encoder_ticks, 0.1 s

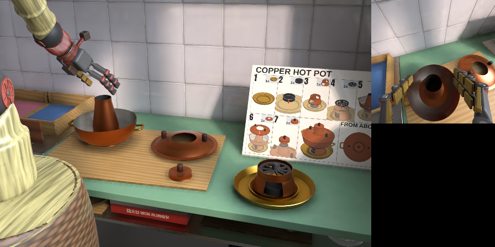R joints -19 -18 89 57 121 -28 85, 686 112 993, 63 -20 -75, -30 -95 0, 108. Torso joints 258. Camera -525 -562 1419, 88 28 -39, 29 -96 -3
1830,1849,3066,2699,3427,1733,3010,108,258

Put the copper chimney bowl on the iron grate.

1830,1852,3070,2696,3420,1736,3018,108,258
